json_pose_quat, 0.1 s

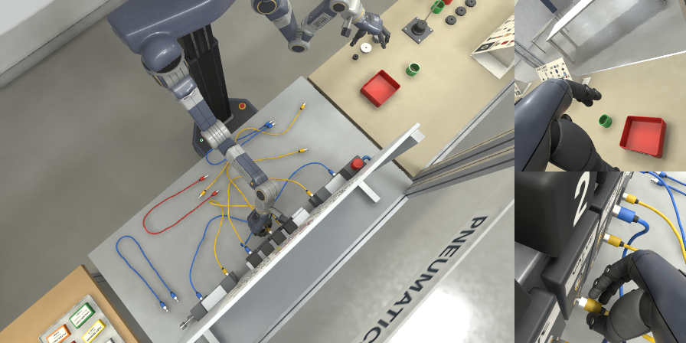R 656 -299 919, 37 16 -91, 0 -98 -18, 14, tips 13 31 124, 23 59 125, 6 60 125, -10 43 56, -22 42 51. L 412 452 1152, 16 13 -98, -77 -60 -21, 96, tips 15 12 123, 24 -106 124, 6 -106 125, -10 -40 66, -21 -39 60. Base. Camera 678 -374 2173, -17 16 -97, 68 74 0
{"right": {"position": [0.656, -0.299, 0.919], "rotation": [0.087, -0.978, 0.017, -0.188], "gripper": 0.014, "thumb": [0.013, 0.031, 0.124], "index": [0.023, 0.059, 0.125], "middle": [0.006, 0.060, 0.125], "ring": [-0.010, 0.043, 0.056], "little": [-0.022, 0.042, 0.051]}, "left": {"position": [0.412, 0.452, 1.152], "rotation": [0.095, -0.893, 0.438, -0.044], "gripper": 0.096, "thumb": [0.015, 0.012, 0.123], "index": [0.024, -0.106, 0.124], "middle": [0.006, -0.106, 0.125], "ring": [-0.010, -0.040, 0.066], "little": [-0.021, -0.039, 0.060]}, "base": [0.000, 0.000, 0.000]}

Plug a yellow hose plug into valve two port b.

{"right": {"position": [0.645, -0.298, 0.915], "rotation": [0.086, -0.976, 0.020, -0.200], "gripper": 0.023, "thumb": [0.014, 0.025, 0.124], "index": [0.023, 0.067, 0.125], "middle": [0.006, 0.065, 0.125], "ring": [-0.010, 0.041, 0.060], "little": [-0.022, 0.040, 0.055]}, "left": {"position": [0.410, 0.452, 1.153], "rotation": [0.095, -0.893, 0.438, -0.045]}}
